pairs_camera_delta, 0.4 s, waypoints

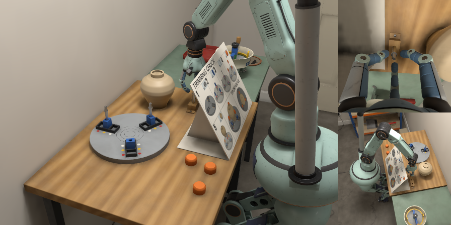R 101 -98 1426, 0 85 52, -68 -38 62, 30, tips 0 -23 147, 20 12 146, -20 12 146. Base. Camera 766, 0 -85 -53

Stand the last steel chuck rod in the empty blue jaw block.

position x=+1 y=+24 z=+14 rotation rx=+0.4 ry=+0.1 rz=-0.1 grip=-12 thumb thumb_x=+0 thumb_y=+9 thumb_z=+0 index index_x=-7 index_y=-5 index_z=+0 middle middle_x=+7 middle_y=-4 middle_z=+0 | base forward=+0 left=+0 turn_left=+0.0
